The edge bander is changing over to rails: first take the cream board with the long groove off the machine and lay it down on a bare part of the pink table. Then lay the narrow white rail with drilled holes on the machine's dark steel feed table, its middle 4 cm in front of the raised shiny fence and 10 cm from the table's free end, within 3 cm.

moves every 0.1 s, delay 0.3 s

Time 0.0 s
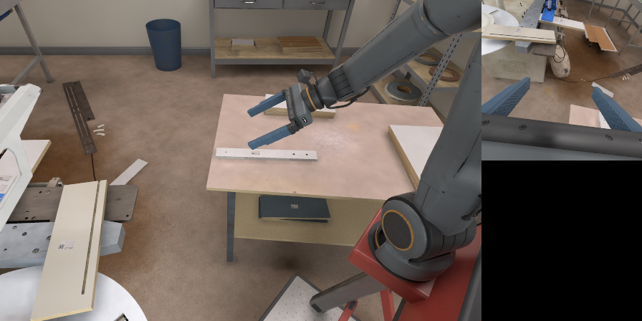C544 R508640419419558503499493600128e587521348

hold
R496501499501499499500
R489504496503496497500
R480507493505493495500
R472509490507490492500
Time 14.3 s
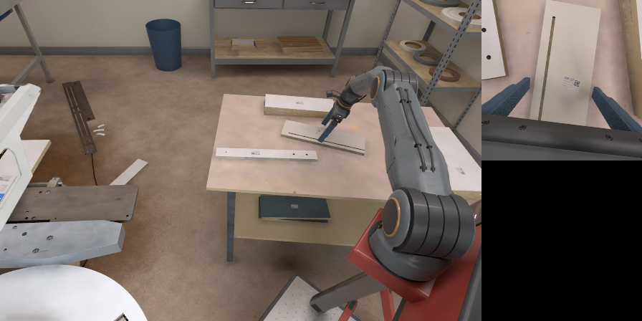C544 R601731535470595509530500595128e609613437

R454495477500494502500
R454496477499494502500
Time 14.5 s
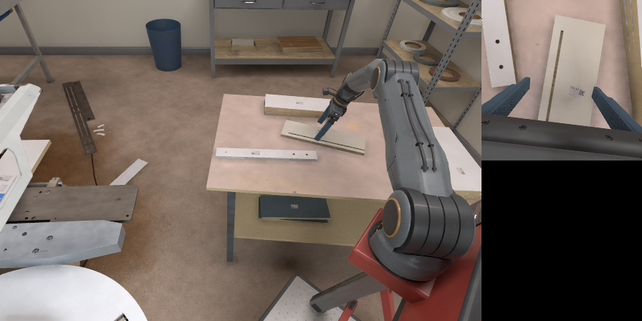C544 R593727531469595509527500596128e606605437

R453496477499494501500
R453496477500494501500
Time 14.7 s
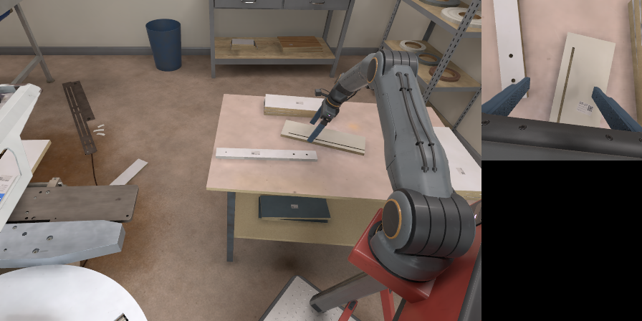C544 R584726526468595508522500597128e601598435

R454496477500494502500
R455496477500494502500
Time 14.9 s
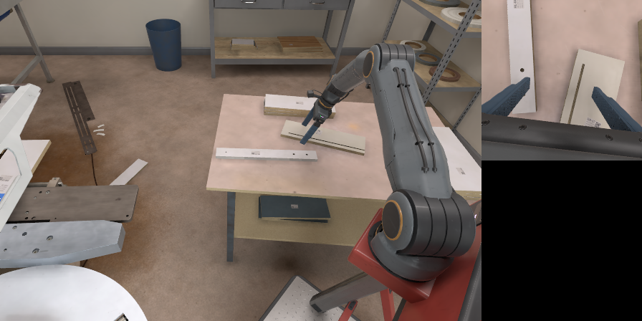C544 R574725521467594506518500598128e596594434

R454496477500494502500
R454495478500494502500
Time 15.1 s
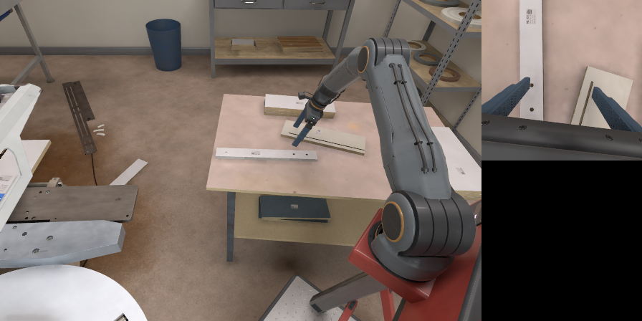C544 R563724516466594505514500599128e591590433

R456496478499495502500
R460496480500495501500
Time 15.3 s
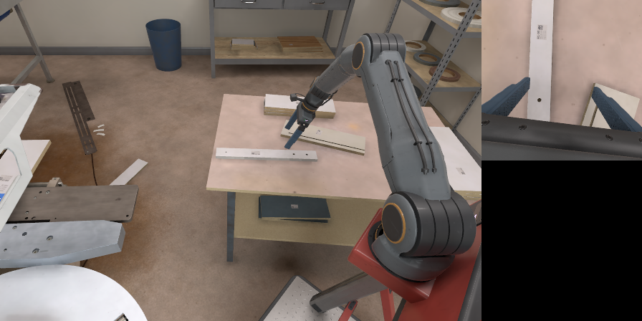C544 R556724513465594504510500599128e586586432

R467497484500496501500
R477498488500497501500
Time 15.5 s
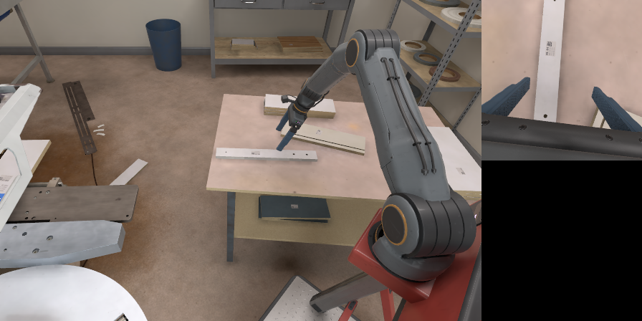C544 R543723507464593502505500600128e581583430

R487498494
hold
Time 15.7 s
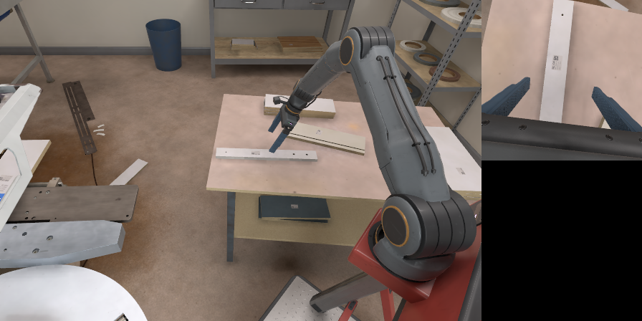C544 R535722502463593501501500600128e576581428

hold
hold
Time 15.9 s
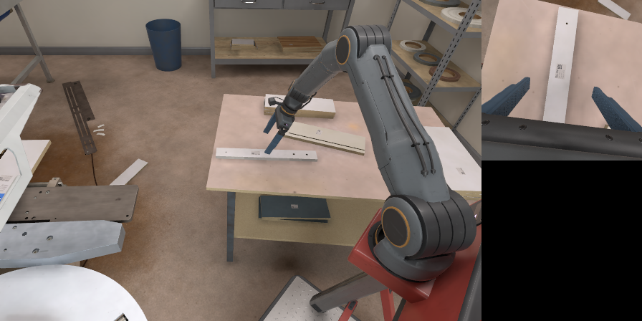C544 R531721500463593500500500600128e573580427

R501508499500500500460
R501516499500500500460
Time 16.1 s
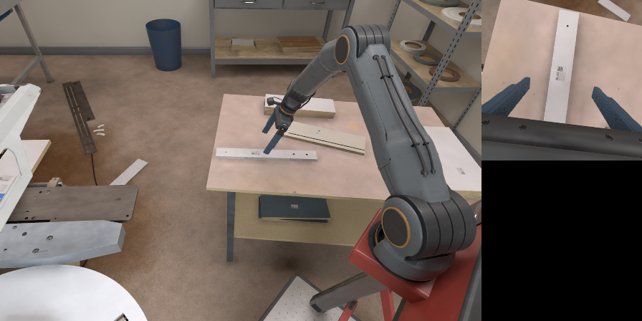C544 R530721500463593500500500600128e573580427

R502525499500500500460
R502530498500499500460
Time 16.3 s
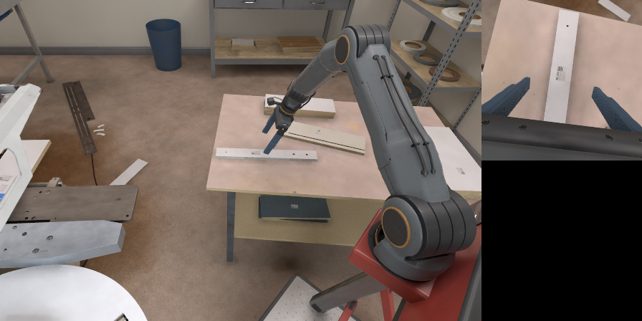C544 R530722500463593500500500600128e573580427

R502529499500500500477
R501523500
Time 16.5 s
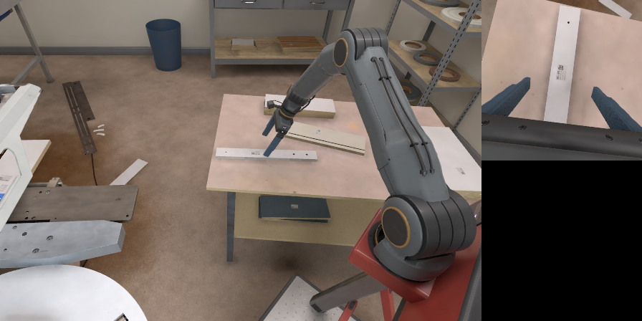C544 R531726500463593500500500600115e572582428

R501517499
R500512500
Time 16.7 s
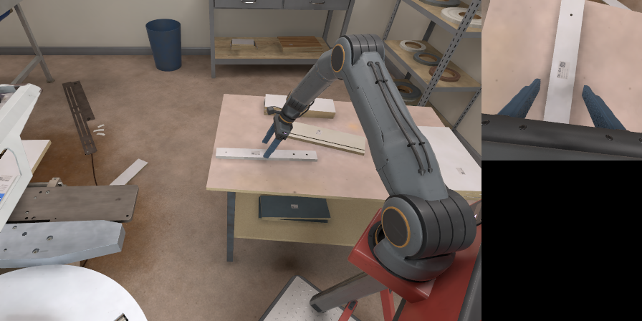C544 R531731499463593500499500600086e572587430

R500506500
hold
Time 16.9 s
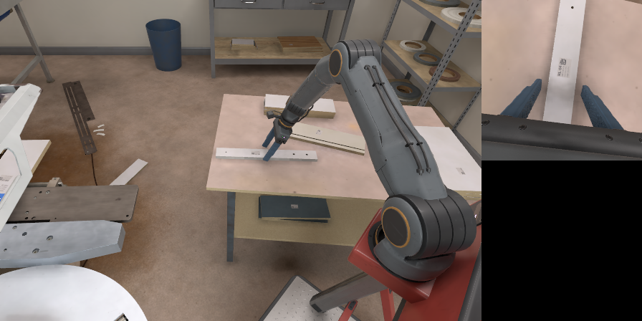C544 R531738499463593500500500600081e572591432

hold
R500501500500500500460
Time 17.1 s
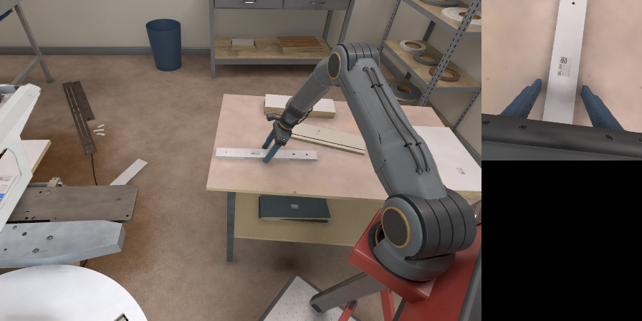C544 R531740499463593500500500600081e572593432

R500501500500500500460
R500501500500500500460
R500501500500500500460
R500501500500500500460
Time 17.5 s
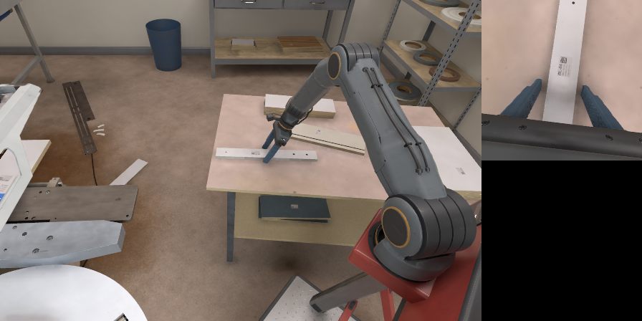C544 R531740499463593500500500600081e572593432

R500501500500500500490
R499498500500500500490
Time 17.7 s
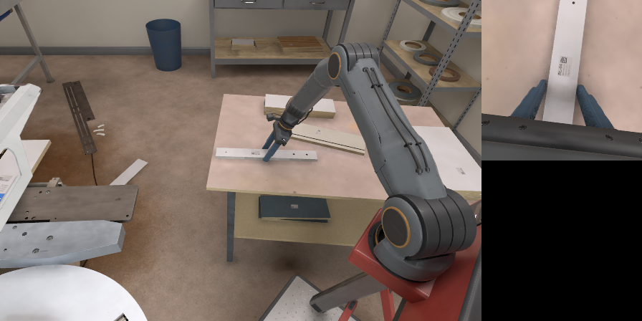C544 R531740499463593500500500600055e572593432

R499491500500499500490
R499481499
R498472498
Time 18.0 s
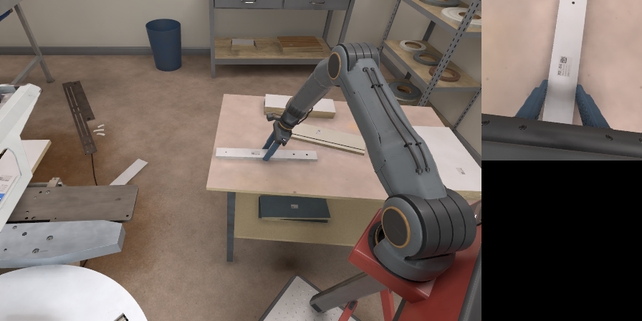C544 R531740499463593500500500600055e572593432

R494469495
R489472490
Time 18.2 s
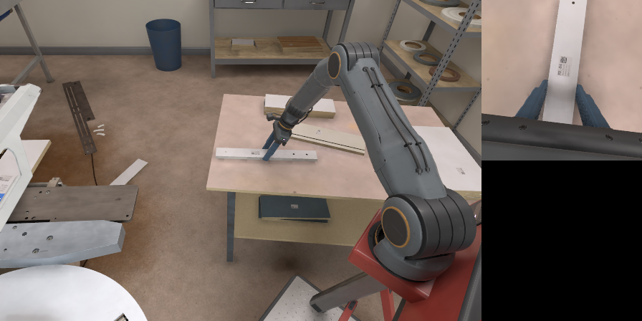C544 R531739499463593500500500600055e572592432

R487479489
R490486492
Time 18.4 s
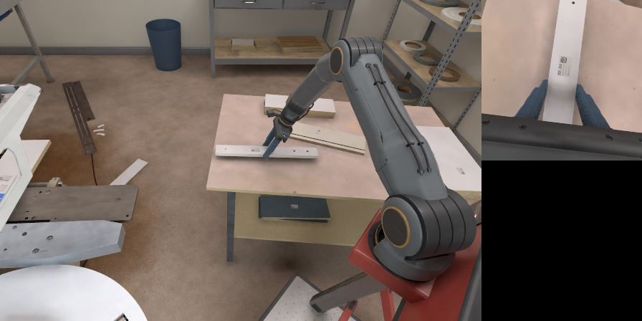C544 R531733499463593500499500600055e572587430

R494493495
R497497498
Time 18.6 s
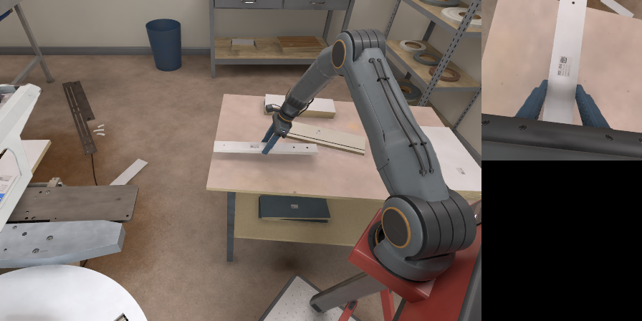C544 R529727497463593500499500600055e571582428

hold
hold
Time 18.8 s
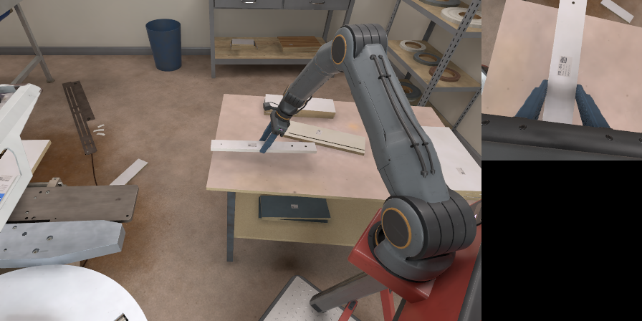C544 R526724495463593500499500600055e570579426

hold
R494495494
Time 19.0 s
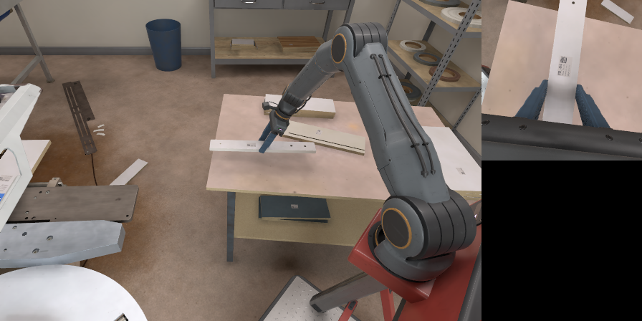C544 R525723494463593499499500600055e570579426

R486490487
R476485480
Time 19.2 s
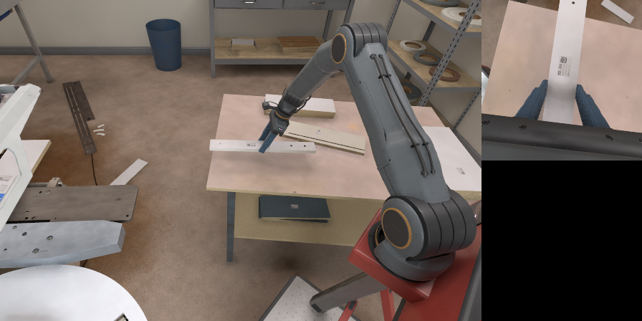C544 R525723495463593499499500600055e570579426

R469481475
R464478470500499501500
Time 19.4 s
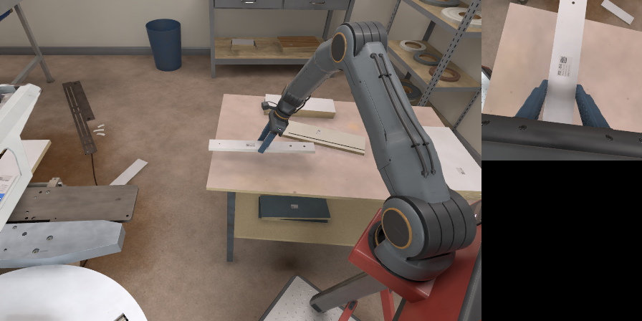C544 R525722494462593499499500600055e569578425

R462477468
R462477468499498500500
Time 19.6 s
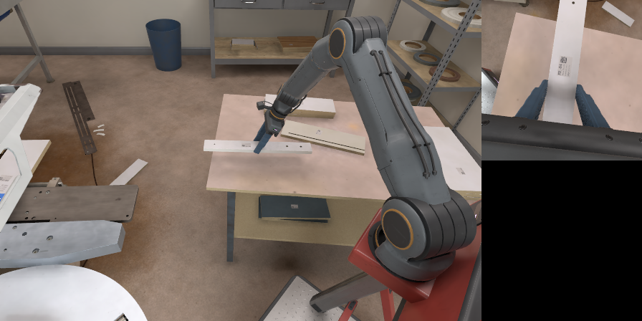C544 R520720490463593500499500600055e566574422

R462476467
R462477468
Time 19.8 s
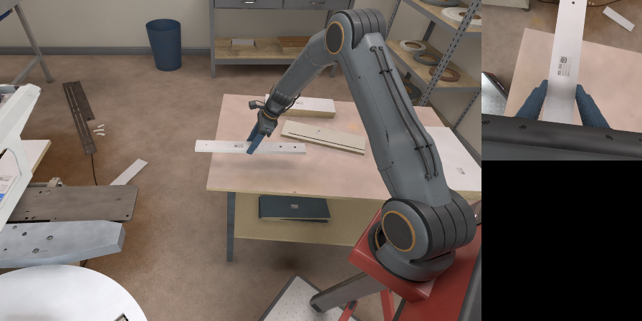C544 R510714481462593500499500600055e562569418

R462477468500499501500
R462478468
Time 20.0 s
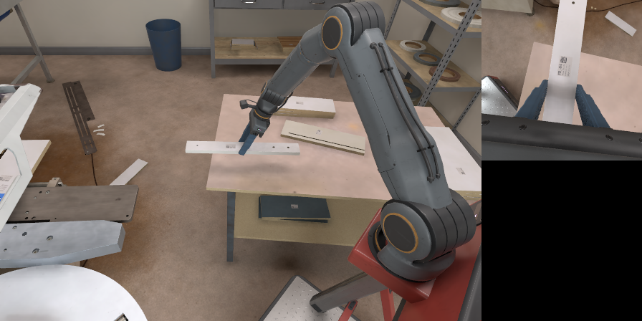C544 R502709475463593499497500600055e558564413

R462478467
R461480467499498500500
